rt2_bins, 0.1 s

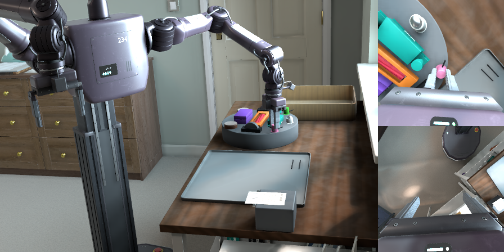R 399 -313 400, 0 0 -100, 0 100 0, 110. L 281 599 99, 0 0 -100, 97 -26 0, 22. Base. Camera 1628 -736 778, -78 53 -33, 58 81 -9

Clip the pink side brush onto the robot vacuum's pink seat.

0 128 128 128 128 128 128 0 128 128 128 128 128 128 179 128 128 128
